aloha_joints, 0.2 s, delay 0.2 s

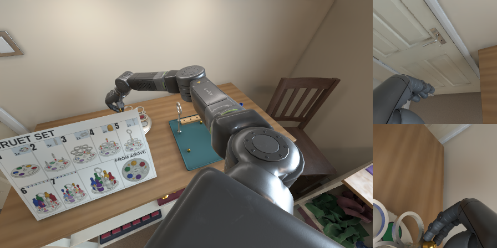R joints 82 40 -95 56 89 -36 -25, 678 -331 89, 18 -24 -95, 81 59 0, 9, tips 15 34 125, 24 57 126, 7 59 126, -10 43 56, -22 42 51. L joints 97 29 -46 78 56 -108 33, 567 211 458, 0 0 -100, -100 0 0, 96, tips 15 12 123, 21 -106 124, 4 -106 125, -13 -107 122, -28 -104 102. Torso joints 313. Base. Head -54 46. Camera 53 -66 604, 39 -56 -73, -81 -59 2
[1.693, 0.506, -0.795, 1.366, 0.977, -1.893, 0.572, 1.00, 0.015, 0.012, 0.123, 0.021, -0.106, 0.124, 0.004, -0.106, 0.125, -0.013, -0.107, 0.122, -0.028, -0.104, 0.102, 1.439, 0.704, -1.665, 0.981, 1.548, -0.634, -0.430, 0.10, 0.015, 0.034, 0.125, 0.024, 0.057, 0.126, 0.007, 0.059, 0.126, -0.010, 0.043, 0.056, -0.022, 0.042, 0.051, 0.313, 0.000, 0.000, 0.000, -0.943, 0.807]

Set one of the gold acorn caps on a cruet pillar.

[1.693, 0.506, -0.794, 1.367, 0.977, -1.893, 0.572, 1.00, 0.015, 0.012, 0.123, 0.021, -0.106, 0.124, 0.004, -0.106, 0.125, -0.013, -0.107, 0.122, -0.028, -0.104, 0.102, 1.432, 0.668, -1.561, 0.839, 1.735, -0.770, -0.609, 0.24, 0.015, 0.027, 0.125, 0.024, 0.065, 0.126, 0.007, 0.066, 0.126, -0.010, 0.040, 0.060, -0.022, 0.041, 0.054, 0.313, 0.000, 0.000, 0.000, -0.943, 0.807]
